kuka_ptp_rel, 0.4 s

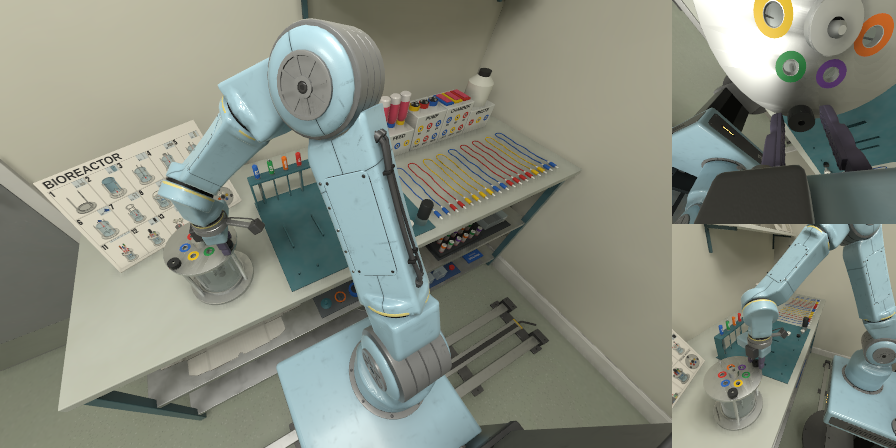R joints -2 27 39 116 -37 53 -36, 432 226 193, 0 0 -100, 97 -24 0, 36. Torso joints 528. Base. Camera 8 150 710, 56 -28 -78, -45 -90 0

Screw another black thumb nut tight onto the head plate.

PTP_REL {A1 8.96, A2 2.96, A3 10.18, A4 0.81, A5 -7.84, A6 2.39, A7 -42.08}
